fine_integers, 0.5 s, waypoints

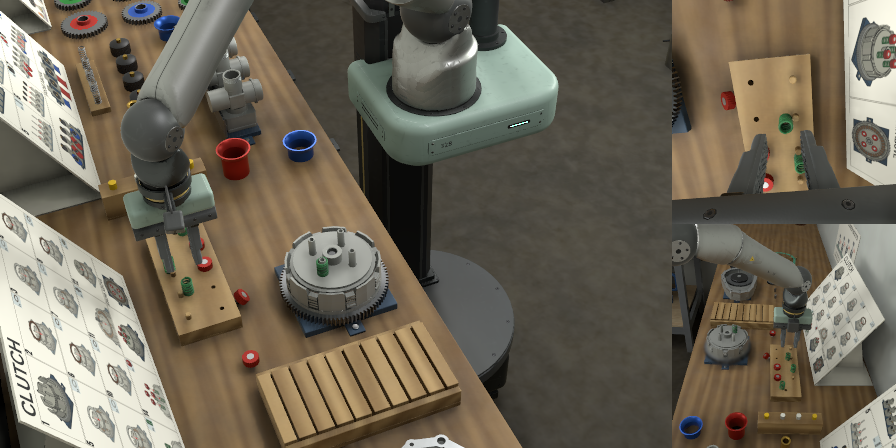R 316 -515 95, 0 1 -100, 0 -100 -1, 29. Base. Camera 1284 -608 1024, -69 23 -68, 36 93 -5
31625,-51495,9522,-31361,64,-10,2910,0,0,0

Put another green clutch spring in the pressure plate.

31589,-51726,5272,-31423,61,-25,2910,20,-8,0
